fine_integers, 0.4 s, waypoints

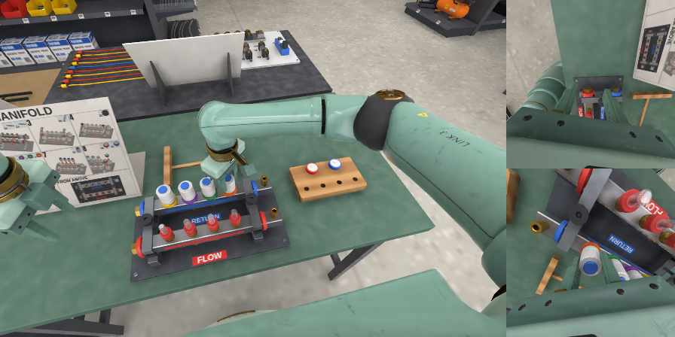R 460 -29 120, 0 0 -100, -70 72 0, 35. L 372 302 222, 0 0 -100, 96 -27 0, 47. Base. Camera 107 -16 630, 59 -14 -79, -23 -97 0
46004,-2917,11978,-11793,29077,-16,3480,37182,30160,22177,-25028,-18933,-49,4697,0,0,0

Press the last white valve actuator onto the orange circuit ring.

45952,-2908,12179,-11745,28993,-20,4880,37120,30087,22275,-25042,-18716,-82,4697,-9,-5,-2
